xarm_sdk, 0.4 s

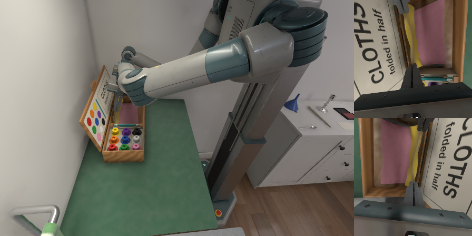R 597 -338 909, 27 0 -96, 96 0 27, 2. L 597 -164 910, 28 0 -96, -96 0 -28, 2. Camera 429 639 1546, -17 -74 -65, -98 13 12
right.set_servo_cartesian([596.7, -337.9, 908.5, 164.3, -0.2, 90.2])
right.set_gripper_position(16)
left.set_servo_cartesian([596.5, -164.2, 909.7, -163.9, 0.3, -90.0])
left.set_gripper_position(16)

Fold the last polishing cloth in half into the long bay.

right.set_servo_cartesian([568.5, -338.2, 898.5, 164.2, -0.2, 90.2])
right.set_gripper_position(21)
left.set_servo_cartesian([568.8, -163.2, 899.2, -163.9, 0.3, -90.0])
left.set_gripper_position(21)
